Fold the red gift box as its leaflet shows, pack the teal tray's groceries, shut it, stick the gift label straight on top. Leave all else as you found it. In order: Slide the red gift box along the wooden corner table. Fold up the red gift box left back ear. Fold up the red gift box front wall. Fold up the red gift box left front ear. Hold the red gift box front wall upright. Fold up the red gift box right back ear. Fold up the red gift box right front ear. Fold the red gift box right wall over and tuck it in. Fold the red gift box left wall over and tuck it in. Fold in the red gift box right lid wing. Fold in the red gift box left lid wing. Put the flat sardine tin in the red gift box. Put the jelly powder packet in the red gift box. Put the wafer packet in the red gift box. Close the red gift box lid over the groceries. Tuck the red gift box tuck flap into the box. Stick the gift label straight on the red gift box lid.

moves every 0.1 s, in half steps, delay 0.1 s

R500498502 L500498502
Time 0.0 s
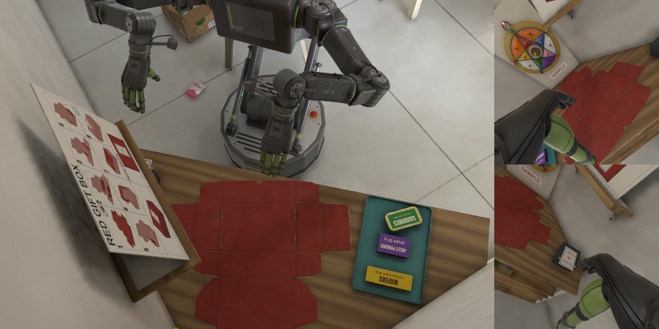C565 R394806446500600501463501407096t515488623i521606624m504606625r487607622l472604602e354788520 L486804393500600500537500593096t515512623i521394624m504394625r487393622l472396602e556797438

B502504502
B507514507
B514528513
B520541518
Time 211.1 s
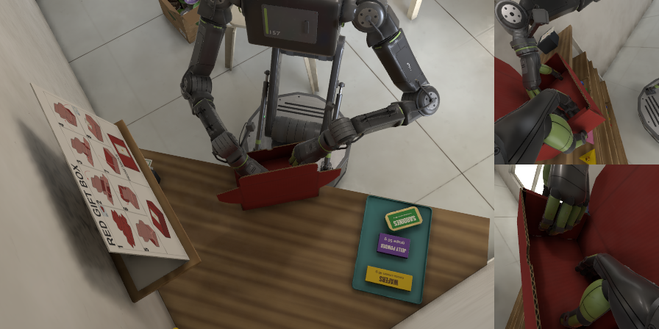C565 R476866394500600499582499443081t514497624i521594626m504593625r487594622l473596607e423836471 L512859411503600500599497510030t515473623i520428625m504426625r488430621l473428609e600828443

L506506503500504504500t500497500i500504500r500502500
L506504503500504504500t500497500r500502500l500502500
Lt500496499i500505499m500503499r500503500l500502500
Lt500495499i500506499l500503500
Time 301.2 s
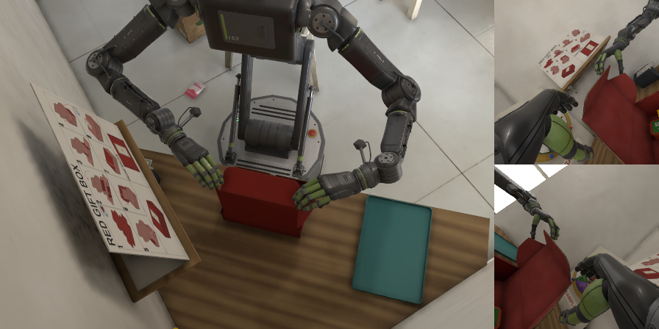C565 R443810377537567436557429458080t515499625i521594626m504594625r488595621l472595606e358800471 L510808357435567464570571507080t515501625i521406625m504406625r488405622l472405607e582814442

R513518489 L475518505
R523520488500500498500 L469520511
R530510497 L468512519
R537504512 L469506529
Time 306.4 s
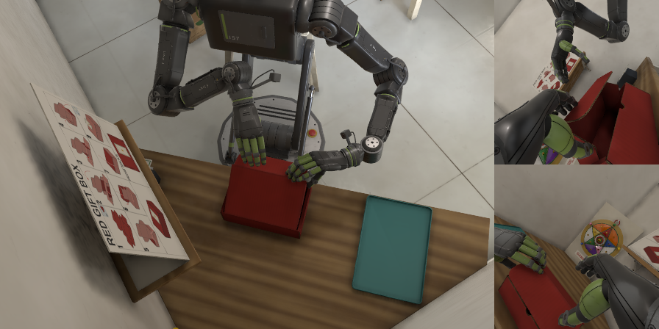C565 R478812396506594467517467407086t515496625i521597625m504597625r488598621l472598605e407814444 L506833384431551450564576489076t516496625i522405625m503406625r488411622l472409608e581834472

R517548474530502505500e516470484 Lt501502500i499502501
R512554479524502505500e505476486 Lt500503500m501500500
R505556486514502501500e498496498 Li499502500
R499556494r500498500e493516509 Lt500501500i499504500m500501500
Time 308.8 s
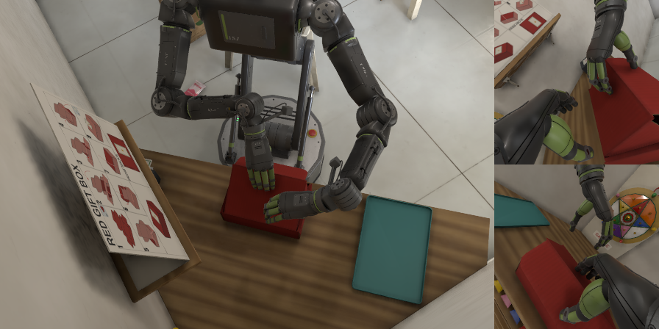C565 R481833390503599486516486402077t516502625i521594626m504594625r488591621l472592608e407814444 L490825353480597490597519483080t515501624i521405625m504406625r488405622l472404607e553800414

L440556478490510483500
L455556489491506489500
L470562499494504495500
L479568504
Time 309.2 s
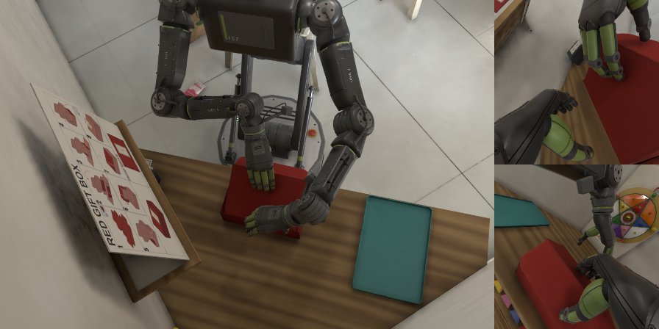C565 R481833390503599486516486402077t516502625i521594626m504594625r488591621l472592608e407814444 L479838348490598485597506476080t515501624i521405625m504406625r488405622l472404607e541801411

L485566506e487522505
L491560509
R495498506496500500500 L497542514
R495496508492500499500 L500524518
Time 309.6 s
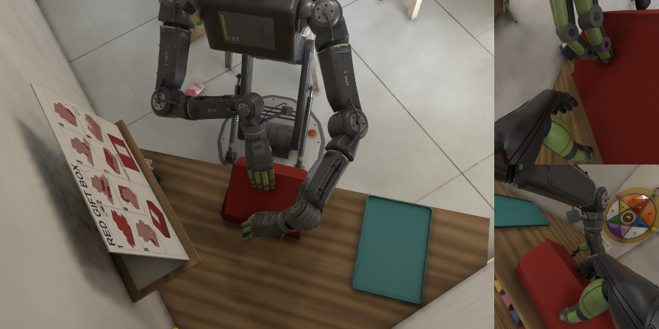C565 R481833390502599486516485402076t516502625i521594626m504594625r488591621l472592608e407814444 L477852349490598485597506475080t515501624i521405625m504406625r488405622l472404607e540807413

R495500508488500497500t499503500 L503508514
R493506507486500497500i500498500
R491510505484500498500r500499500 L500498504
R490510499480500498500t499502500i500498500m500499500l500499501
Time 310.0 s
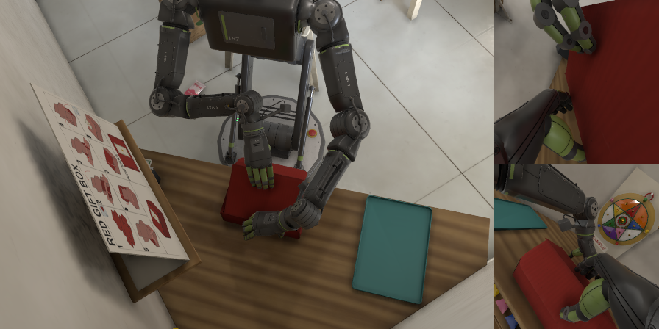C565 R481834390504597477515476404073t517505626i521592626m504594625r488591621l472592608e404817447 L477854351490598484597506476080t515501624i521405625m504406625r488405622l472404607e542808414

R490510495480500498500r500498500
R491510493482500496500i500498500m500498500 Li501501500
R489506487484500496500t498502500
R490504485486500499500r500499500l500499500
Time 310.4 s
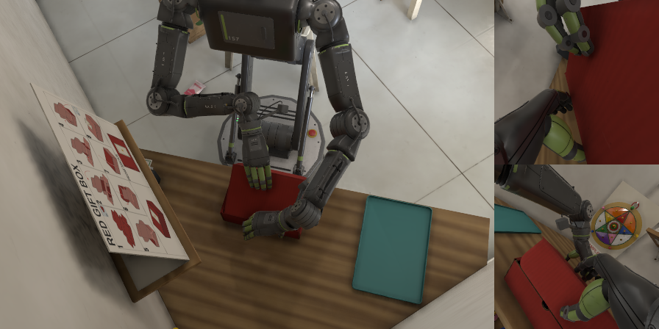C565 R479836389506593464515464408070t517506626i521590626m504592625r488589621l472591609e400820450 L477854351490598485597506476080t515501624i521406625m504406625r488405622l472404607e542808414

Ri500499500m500499500r500499500l500499500 Lt499500500
R494500497496500500500l500499500
Rt498503500m500499500r500499500 Li501500501
Ri500499500
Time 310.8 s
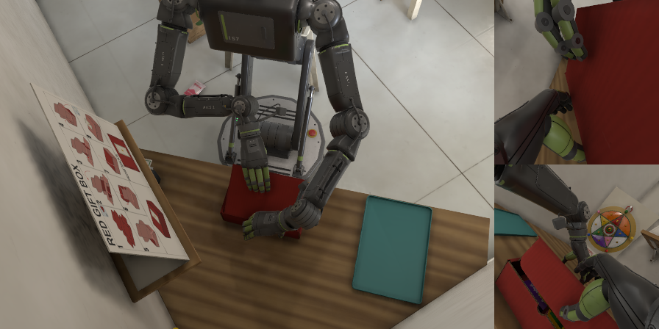C565 R478836387507591460514459410069t518506625i521589626m504591625r488588621l472589609e400821450 L477854351490598485597506476080t514501624i521406625m504406625r488405622l472404607e541808414

R498498502500500500500m500499500 Lt501500500
Rr500499500l500499500
Ri500499500m500499500
Li500502500
hold
Rt498503500i500499500m500499500r500499500l500499500
Li501501500
hold
R498498498m500499500r500499500
R498498498498500500500t497503499i500499499 L498498504
R496498498496498502500
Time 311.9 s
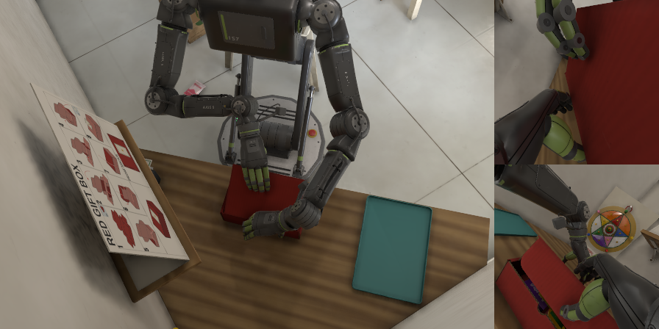C565 R478836387507591460514459410066t518507625i521587626m504589625r488586621l473587609e400821450 L477854351490598485597506476079t515501624i521406626m504406625r488405622l472404607e541808414

R496498498t498505500i500499500m500499500r500499500l500499500
Rt498507500i500497500m500496500r500496500l500497500 Li501500500
Rl500496500 Lt500500501
Ri500497500
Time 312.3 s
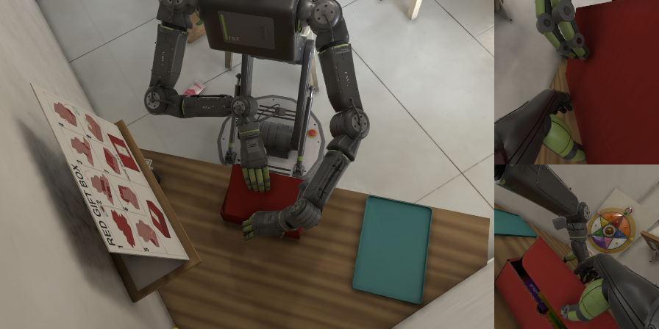C565 R478836387507591459515458410061t517509625i521584626m504586625r488582621l473584609e399821451 L477854351490598485597506476080t515501624i521406625m504406625r488405622l472404607e541808414

hold
hold
R500514502496502500500 Lt500497500i500502500m500501500
R501528506494502499500 Lt501491500i500505500m500503500
R503524506506502501500 Lt501484501i500508501m500504500
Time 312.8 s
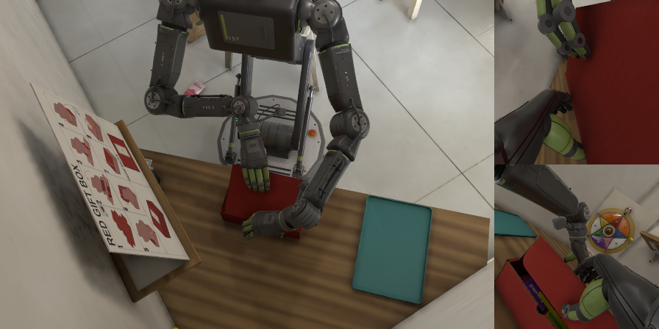C565 R479838387507590457515457411059t516510625i521583626m504585625r488582621l473583609e399823452 L477854351490598485597506476078t515499625i521407625m504406625r488405622l472404607e541808414

R504512502520500502500t500505500i500497500m500498500r500498500l500498500 Lt501488500i500506501
R506504501532500505500t500502500i500498500m500499500r500499500l500499500 Lt500496500i500501500m500501500
R508504501535500508500t500499500i501500500m500502500r500502500l500502500 Lt500504500i501498500m500499500
R509506507534500506500t499497500i500503500m500505500r500505500l500504500 Lt500507500i501497500m500498500
